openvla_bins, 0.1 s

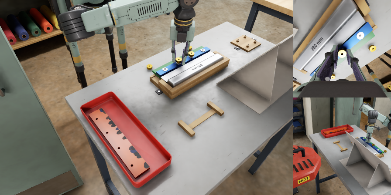R 128 -157 877, 1 69 73, -99 -9 10, 24. Base. Camera 603, -1 -69 -73

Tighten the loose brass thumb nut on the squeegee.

128 128 128 129 159 161 32 128 128 128
